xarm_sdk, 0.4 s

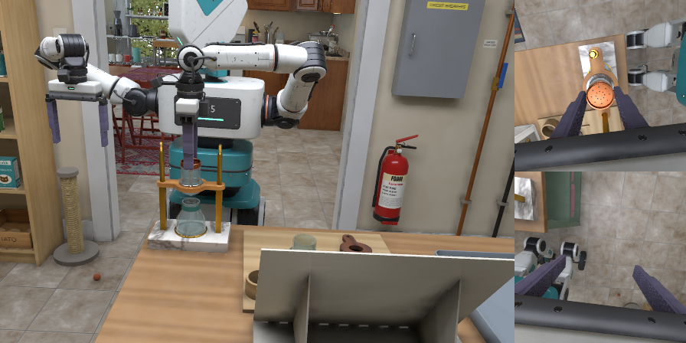R 279 -340 232, 0 0 -100, 0 -100 0, 128. L 390 -1 234, -1 0 -100, -100 -5 1, 52. Base. Camera 1418 216 608, -93 -4 -36, -6 100 5
right.set_servo_cartesian([279.4, -340.5, 232.2, 180.0, 0.0, -0.1])
right.set_gripper_position(850)
left.set_servo_cartesian([389.8, -0.8, 233.6, 179.7, 0.1, -87.2])
left.set_gripper_position(345)
base.move(0.0, 0.0, 0.0)

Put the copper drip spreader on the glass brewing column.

right.set_servo_cartesian([279.5, -340.5, 232.1, 180.0, 0.0, -0.1])
left.set_servo_cartesian([389.1, 0.2, 229.9, 179.7, 0.0, -87.2])
left.set_gripper_position(465)
base.move(-0.1, 0.0, 0.0)
